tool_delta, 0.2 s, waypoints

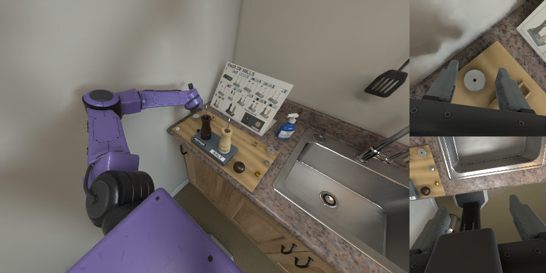R 480 117 170, 0 100 0, 76 0 -66, 94. L -56 516 684, 3 77 64, 100 0 -4, 58. Base. Head 41 49. Camera 603, 0 75 66, 100 0 0

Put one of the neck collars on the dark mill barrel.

R500500500 L498500505500500500500
